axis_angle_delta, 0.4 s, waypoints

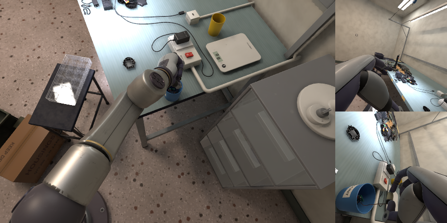R 833 -277 884, 41 -44 -80, 81 57 11, 2, tips 17 32 113, 25 69 114, 5 33 88, -11 29 78. L 427 120 1053, 80 -32 -52, -52 -79 -33, 106, tips 17 12 136, 28 -115 137, 5 -116 138, -18 -116 134. Camera 470 -388 1456, 36 13 -92, 48 -87 6

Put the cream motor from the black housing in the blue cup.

right position: -0.3 0.2 -1.4; rotation: 0.19 -0.09 -0.98 6.8; gripper: 0.0; thumb: 0.0 0.1 -0.1; index: 0.0 -0.3 -0.2; middle: 0.0 0.0 0.0; ring: 0.0 0.0 0.0
left position: 0.0 0.0 0.0
